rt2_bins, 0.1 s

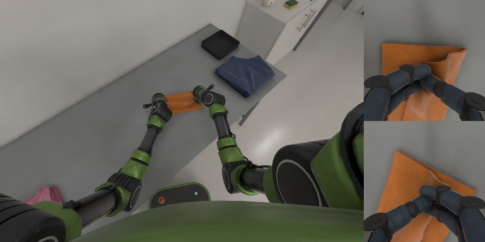R 629 -198 46, 39 1 -92, -79 -51 -34, 0, tips 0 0 139, 12 3 143, -12 2 143. L 619 14 48, 39 0 -92, 92 6 39, 0, tips 0 3 140, 12 -1 142, -12 -7 145. Base. Camera 95 -12 883, 43 -8 -90, -18 -98 0

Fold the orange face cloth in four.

0 128 128 128 128 128 128 255 128 128 128 128 128 128 128 127 128 128 129 128 128 128 128 255 128 128 128 128 128 128 128 128 128 128 128 128
